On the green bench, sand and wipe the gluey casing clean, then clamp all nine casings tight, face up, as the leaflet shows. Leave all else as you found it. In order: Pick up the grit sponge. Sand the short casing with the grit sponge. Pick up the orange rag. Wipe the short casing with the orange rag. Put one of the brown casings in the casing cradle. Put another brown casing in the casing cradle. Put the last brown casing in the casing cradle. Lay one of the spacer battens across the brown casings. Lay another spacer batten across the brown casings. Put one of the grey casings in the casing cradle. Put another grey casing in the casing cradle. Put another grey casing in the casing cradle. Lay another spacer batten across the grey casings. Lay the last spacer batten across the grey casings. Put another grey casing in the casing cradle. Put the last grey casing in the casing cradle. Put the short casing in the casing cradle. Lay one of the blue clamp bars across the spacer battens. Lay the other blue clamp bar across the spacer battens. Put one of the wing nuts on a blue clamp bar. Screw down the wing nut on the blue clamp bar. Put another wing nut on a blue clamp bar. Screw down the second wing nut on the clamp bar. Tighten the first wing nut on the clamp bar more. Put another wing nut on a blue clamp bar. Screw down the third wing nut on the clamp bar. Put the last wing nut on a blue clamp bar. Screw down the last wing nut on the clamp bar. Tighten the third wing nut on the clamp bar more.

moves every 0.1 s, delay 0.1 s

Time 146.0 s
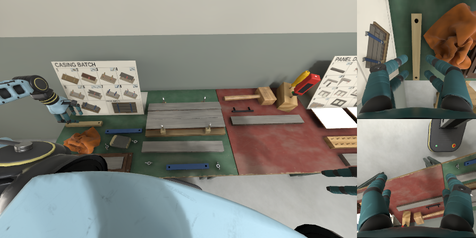C558 R610581251500600500404500527112t519434631i519566631m481566631r481434631e611540176 L363633335500600500504500400033t519525631i519475631m481475631r481525631e378543268 E516558

L502536500
L501533499
L501527499
L501516499
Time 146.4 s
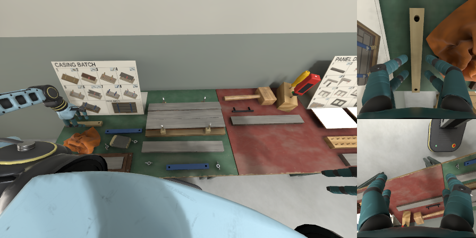C558 R610581251500600500404500527112t519434631i519566631m481566631r481434631e611540176 L363645334500600499504499400034t519525631i519475631m481475631r481525631e379547272 E516558

hold
L501501499501500500500
Lt500494500i500506500m500506500r500495500
Lt500497500i500502500m500502500r500498500
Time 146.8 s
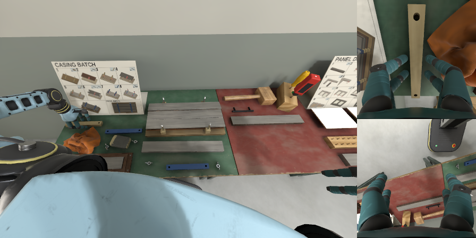C558 R610581251500600500404500527112t519434631i519566631m481566631r481434631e611540176 L363648334500600500504500400033t519525631i519475631m481475631r481525631e380549274 E516558

Lt500494498i500510497m500510497r500490497
Lt500495500i500505500m500505500r500495500
hold
Lt500500501i500501500m500501500r500499500
